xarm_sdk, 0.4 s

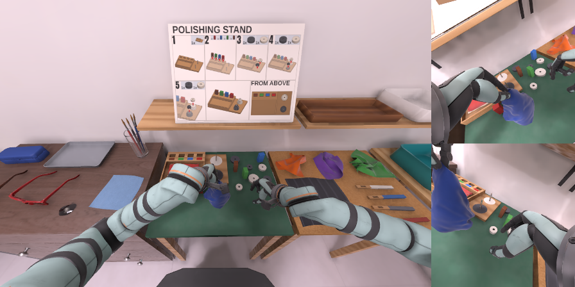R 396 -145 125, 0 38 -93, 100 0 0, 23, tips 13 14 104, 12 64 105, 6 37 62. L 399 -4 205, 0 -34 -94, -100 -1 0, 0, tips 13 -39 104, 13 -51 105, 6 -37 54. Base. Head 0 37. Camera 140 -1 641, 72 0 -69, 0 -100 0
right.set_servo_cartesian([396.0, -144.5, 125.0, 179.7, -22.1, 90.1])
right.set_gripper_position(245)
right.move_thumb(12.6, 14.4, 104.4)
right.move_index(12.4, 63.7, 105.2)
right.move_middle(5.7, 36.8, 61.9)
left.set_servo_cartesian([399.2, -3.6, 205.0, 180.0, -19.7, -89.6])
left.set_gripper_position(0)
left.move_thumb(12.9, -39.1, 103.9)
left.move_index(13.1, -51.1, 104.6)
left.move_middle(5.6, -37.2, 54.4)
base.move(0.0, 0.0, 0.0)
head.move(-0.1, 37.2)

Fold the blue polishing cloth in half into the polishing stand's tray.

right.set_gripper_position(243)
right.move_thumb(12.4, 14.3, 104.5)
right.move_index(12.8, 63.6, 105.3)
right.move_middle(5.7, 36.8, 62.0)
left.move_thumb(13.0, -42.5, 102.7)
left.move_index(13.5, -47.0, 103.4)
left.move_middle(5.5, -37.0, 53.9)
base.move(0.0, -0.1, 0.0)
